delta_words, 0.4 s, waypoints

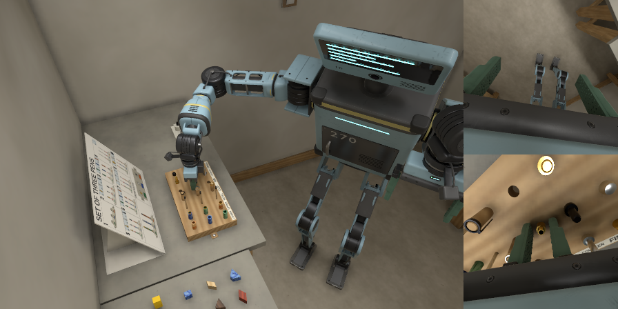R -167 944 844, 0 100 0, -1 0 100, 25. L 395 576 445, 0 100 0, -85 0 53, 110. Base. Camera 988, -1 68 73, 100 2 0

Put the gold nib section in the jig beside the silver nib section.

R right 0 tipaway 0 close 25 L right 0 B500500500
